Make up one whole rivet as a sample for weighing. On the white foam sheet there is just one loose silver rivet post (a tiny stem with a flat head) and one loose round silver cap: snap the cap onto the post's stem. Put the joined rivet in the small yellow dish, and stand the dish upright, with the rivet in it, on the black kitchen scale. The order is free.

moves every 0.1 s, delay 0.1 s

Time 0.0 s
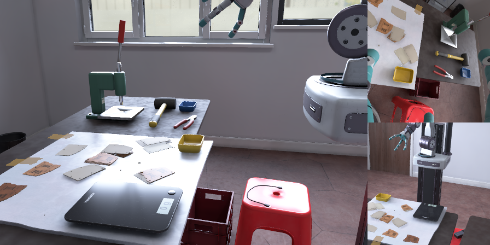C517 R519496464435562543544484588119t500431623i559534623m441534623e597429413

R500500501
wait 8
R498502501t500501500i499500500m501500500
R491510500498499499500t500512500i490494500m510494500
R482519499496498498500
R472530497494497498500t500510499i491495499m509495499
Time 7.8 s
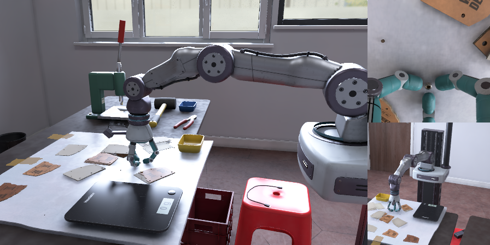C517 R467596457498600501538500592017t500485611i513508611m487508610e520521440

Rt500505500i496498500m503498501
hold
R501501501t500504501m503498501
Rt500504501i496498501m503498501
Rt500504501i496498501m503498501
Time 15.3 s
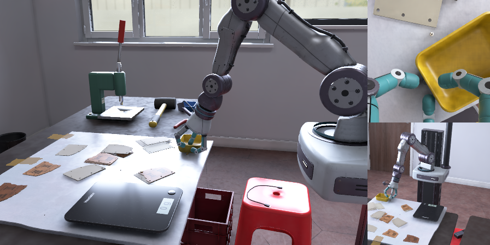C517 R503591474466591522591526533024t500481611i516509612m484509611e542486449

R500502500
hold
hold
Rt500506500i495497500m504497500
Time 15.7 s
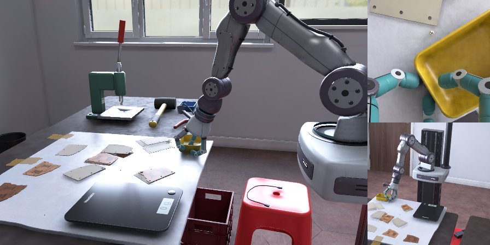C517 R503593474465591522591526533024t500481611i516509612m484509611e541487449

hold
Rt500505500i495497500m504497500
Rt500504500i495497500m505497500
Rt500504500i495497500
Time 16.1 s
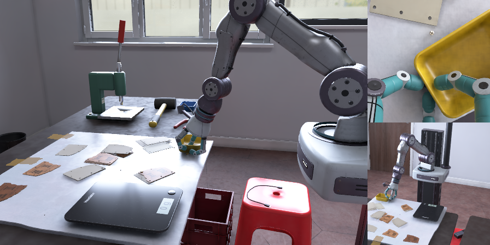C517 R503593474465591522591526533013t500487611i511507612m488507611e541487449

Rt500504500i495497500m505497500
Rt500505500i495497499m505497500
Rt500505500i499500499m505497500
Rt500506499m501500499
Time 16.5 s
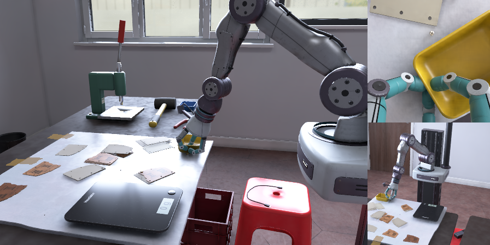C517 R503592474465591522591526533004t500491612i508505613m493504612e541487449

Rt500502498i496498497m503498498
Rt500504495i490494493m507496494
Rt500507493i486492489m511494490
Rt500508493i485492488m512493489
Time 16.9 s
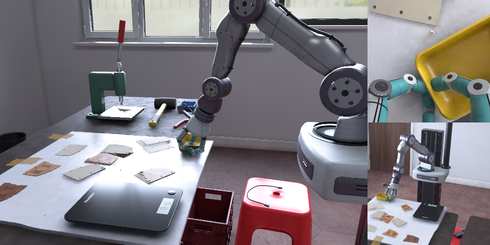C517 R503593474465591522591526533001t500493611i508505612m494503611e541487449

hold
hold
R501494500
R501488500
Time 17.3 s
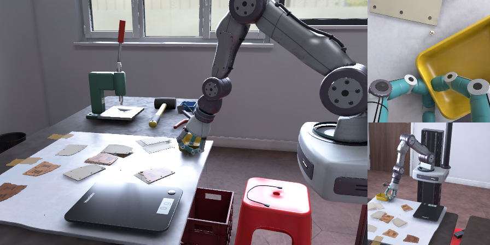C517 R503592474466591522591526533001t500494610i509505612m495503610e541487449

R501485501
R501486501
R501491501t500507495m511494491
hold
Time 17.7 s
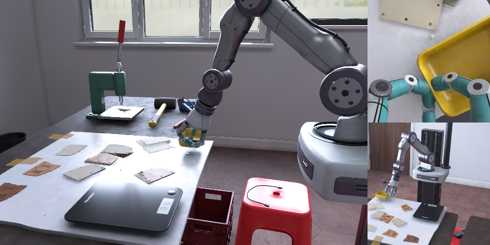C517 R503587474465591522591526533000t500495610i509505612m495503610e543483448

hold
R500500500
hold
hold
R498495492500497500500
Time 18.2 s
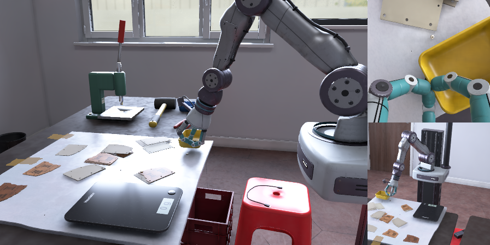C517 R503587474465591522591526533000t500495610i509505613m495503610e544483447

R495491481500494500500
R491490469500491500500
R488492460500489500500
R486495455500487500500
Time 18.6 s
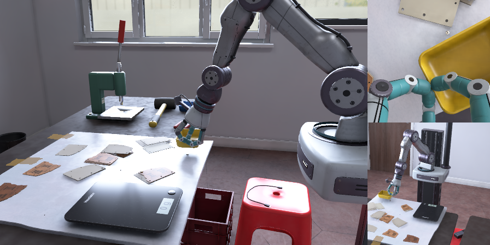C517 R501584467464591520588526540000t500495610i509505613m495503610e544480443

R485498454500487500500
R485500453500486500500
R486500452500486500500
R486500452500486500500
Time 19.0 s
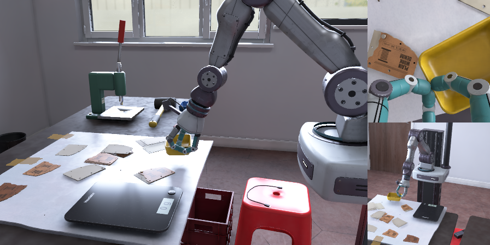C517 R495583448461591513578526557000t500495610i509505613m495503610e541479433

R485499453499487500500
R486500452499487500500
R486500452500487501500
R486499452500487501500
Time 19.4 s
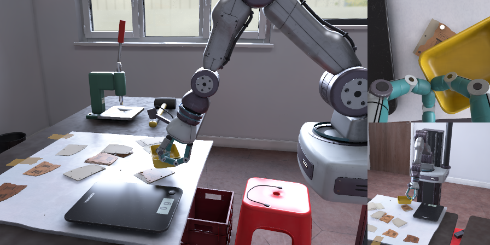C517 R489583428459591504565526571000t500495610i509505613m495503610e539480423

R486499453500487500500
R487499453500488500500
R486499453499488500500
R487500454499489500500
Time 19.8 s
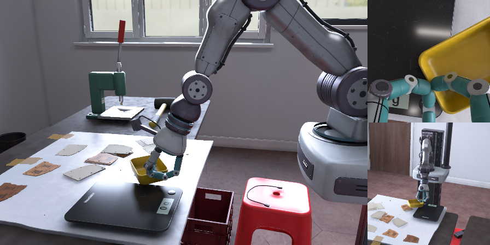C517 R483583408459591496551526582000t500495610i509505613m495503610e536482413

R488501457499490501500
R492506468499493501500
R496511482500496500500
R499512492500498500500
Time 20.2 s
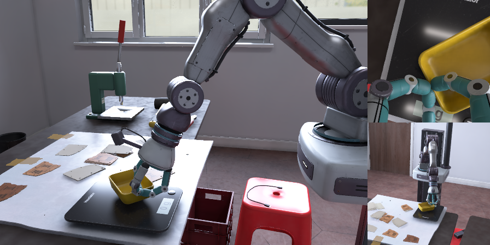C517 R478584391460591491539526588000t500495610i509505613m495503610e534486404

R500509498
R501506500
hold
hold
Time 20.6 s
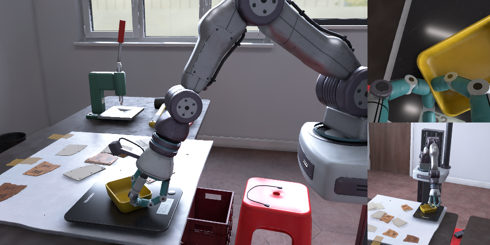C517 R477587388460591490537526589000t500495610i509505612m495503610e532488403

hold
hold
R500500501
hold
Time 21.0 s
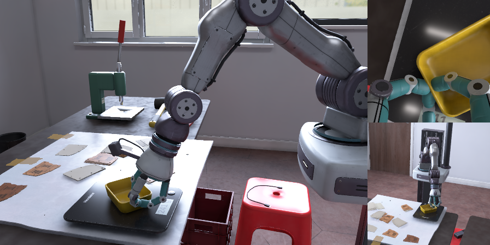C517 R477587388460591490537526589000t500495610i509505612m495503610e532489403

hold
R501500502
hold
R500499501
